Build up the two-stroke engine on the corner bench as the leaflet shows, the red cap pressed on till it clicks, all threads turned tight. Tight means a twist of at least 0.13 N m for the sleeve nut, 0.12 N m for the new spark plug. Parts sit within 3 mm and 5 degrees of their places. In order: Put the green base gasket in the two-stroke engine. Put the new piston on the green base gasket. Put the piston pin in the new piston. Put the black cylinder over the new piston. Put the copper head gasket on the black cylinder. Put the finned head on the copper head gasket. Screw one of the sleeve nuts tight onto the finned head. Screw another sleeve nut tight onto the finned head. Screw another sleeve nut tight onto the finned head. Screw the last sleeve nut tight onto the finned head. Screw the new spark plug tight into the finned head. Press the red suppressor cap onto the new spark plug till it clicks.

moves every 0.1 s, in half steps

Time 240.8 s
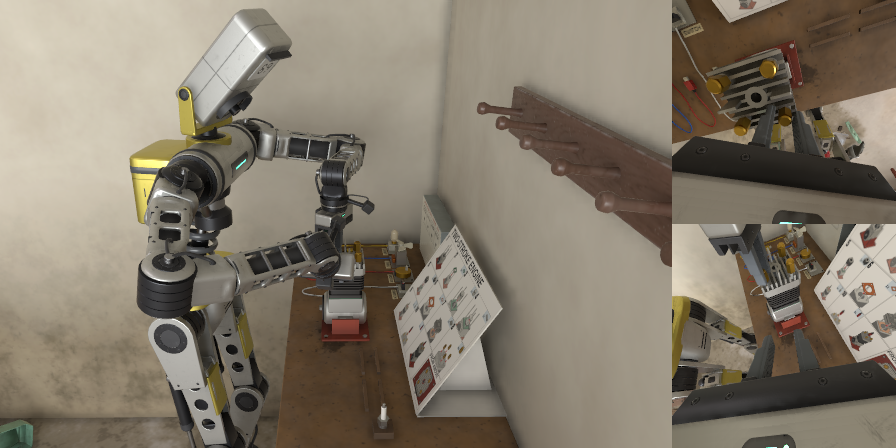C522 R497642527513564576599500484028e433600442 L497650568500600500458500409025e508602639

L500500500500470500500
L500500500500490500475
hold
hold
hold
L501500501501504499500
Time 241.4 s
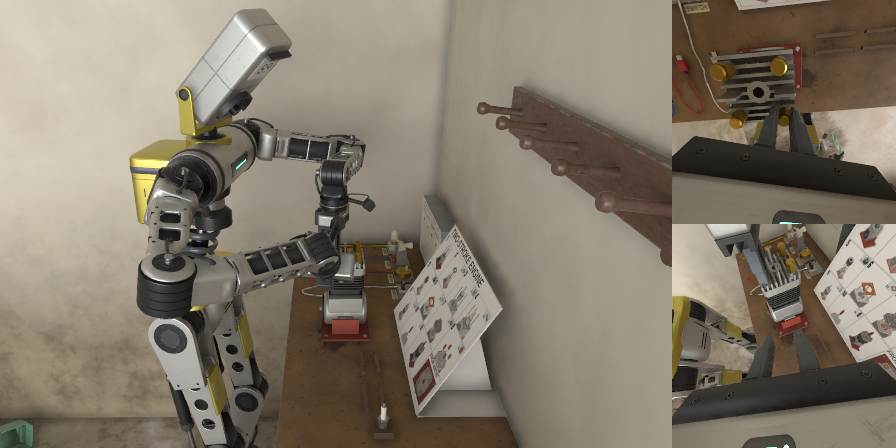C522 R497642527513564576599500484028e433600442 L497650568500600500470499404016e508602639

L501500501501538499500
L501500501500582500500
L501500501500604500500
L501500501500610500500
L501500501500610500500
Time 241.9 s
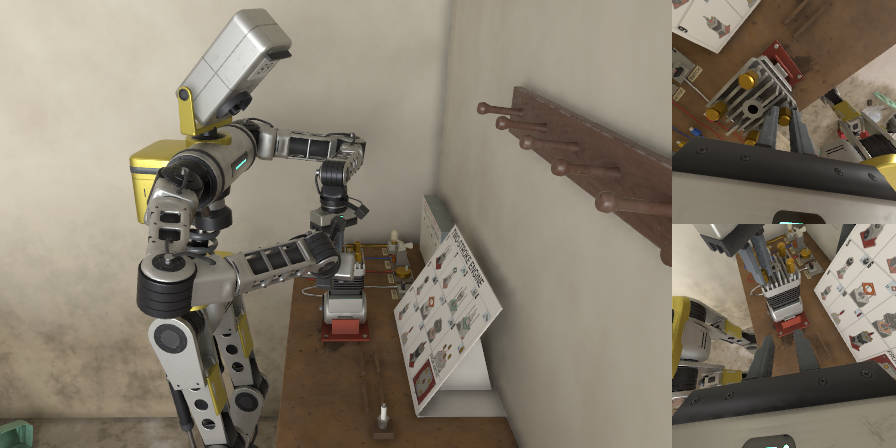C522 R497642527513564576599500484028e433600442 L497650568500600500415500448016e508601639

L501500501500610500500
L503500503500610500500
L503500503500610500500
L503500503500610500500
L503500503500612500500
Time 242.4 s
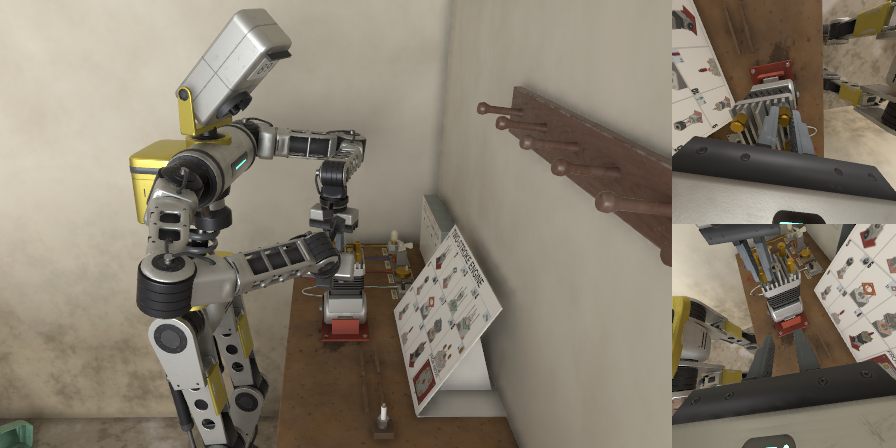C522 R497642527513564576599500484028e433600442 L497650568500600500412500547016e508599639

L503500503500612500500
L503500503500610500500e501484504
L503500503500610500500
L503500503500610500500
L503500503500610500500
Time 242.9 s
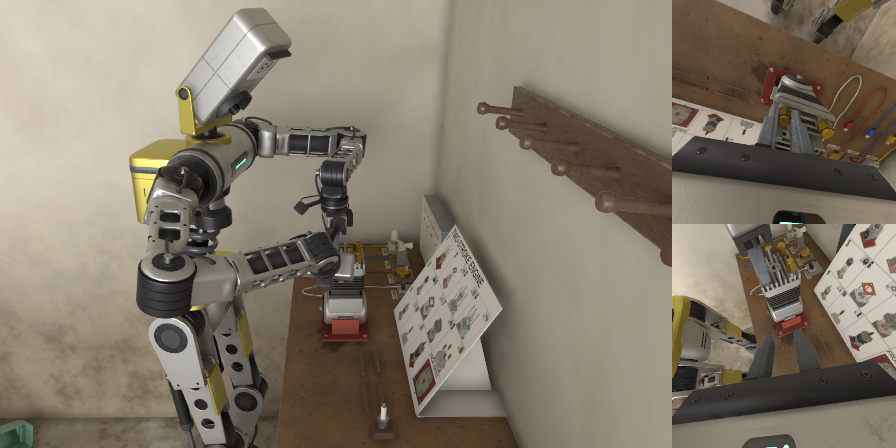C522 R497642527513564576599500484028e433600442 L497650568500600500497500600016e509596639

L503500503500610500500
L503500503500610500500
L503500503500610500500
L503500503500610500500
L501500501500608500500
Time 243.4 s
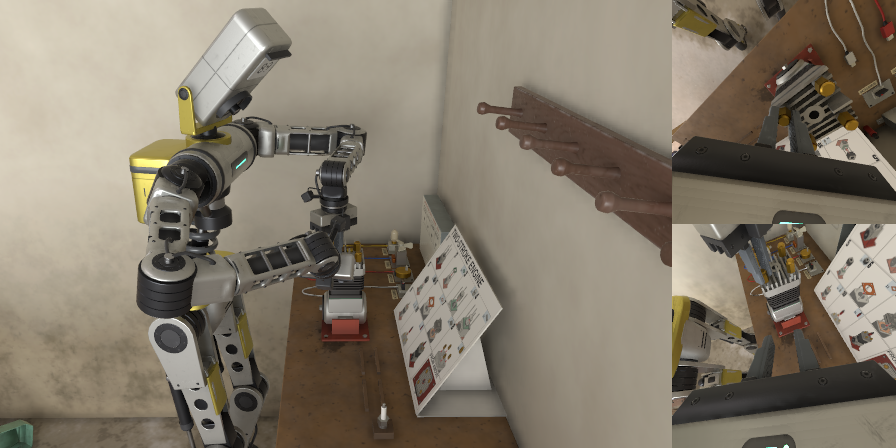C522 R497642527513564576599500484028e433600442 L497650568500600500585500553016e509594639

L501500501500574500500
L501500501500530500500
hold
hold
L501500501500500500510
